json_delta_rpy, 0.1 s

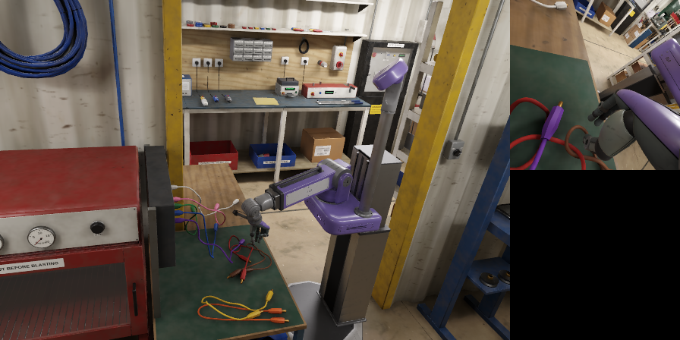R 462 99 39, 10 20 -97, -74 -64 -21, 23, tips 15 28 122, 24 66 123, 7 66 123, -8 31 78, -18 32 70. Base. Camera 954 1485 1157, -28 -85 -45, -96 28 8

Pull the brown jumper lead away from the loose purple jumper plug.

{"arm": {"position": {"x": 0.4, "y": 0.6, "z": -5.2}}}
